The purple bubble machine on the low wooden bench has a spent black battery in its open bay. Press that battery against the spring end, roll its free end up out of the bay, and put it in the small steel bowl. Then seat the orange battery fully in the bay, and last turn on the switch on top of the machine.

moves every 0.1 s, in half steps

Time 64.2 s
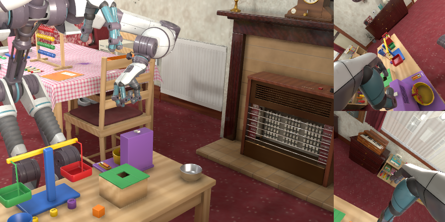C520 R455549519500600500572500430119t521486652i530630654m506630655e334545512 L464631623514598489561500579023t524472633i525412635m509446593e500579758

hold
hold
hold
hold
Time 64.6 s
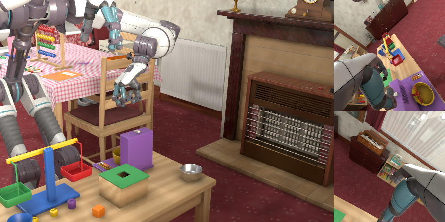C520 R455549519500600500572500430119t521486652i530630654m506630655e334545512 L464631623514598489561500579023t524472633i525412635m509446593e500579758

hold
hold
hold
hold
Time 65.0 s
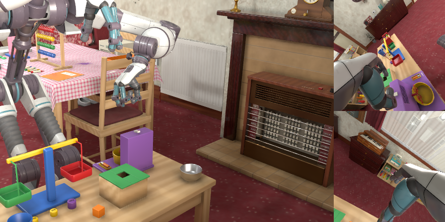C520 R455549519500600500572500430119t521486652i530630654m506630655e334545512 L464631623514598489561500579023t524472633i525412635m509446593e500579758

hold
hold
hold
hold
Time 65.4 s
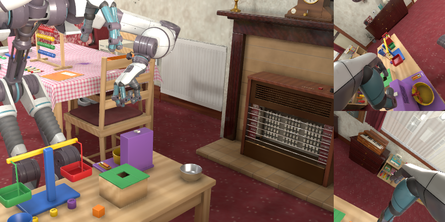C520 R455549519500600500572500430119t521486652i530630654m506630655e334545512 L464631623514598489561500579023t524472633i525412635m509446593e500579758

hold
hold
hold
hold
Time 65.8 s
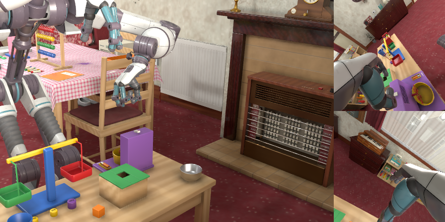C520 R455549519500600500572500430119t521486652i530630654m506630655e334545512 L464631623514598489561500579023t524472633i525412635m509446593e500579758

hold
hold
hold
hold
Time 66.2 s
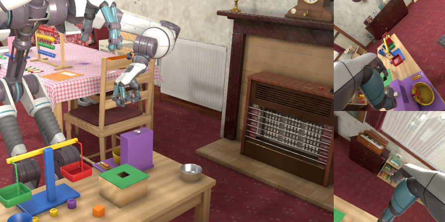C520 R455549519500600500572500430119t521486652i530630654m506630655e334545512 L464631623514598489561500579023t524472633i525412635m509446593e500579758

hold
hold
hold
hold
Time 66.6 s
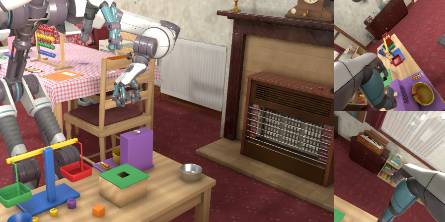C520 R455549519500600500572500430119t521486652i530630654m506630655e334545512 L464631623514598489561500579023t524472633i525412635m509446593e500579758

hold
hold
hold
hold
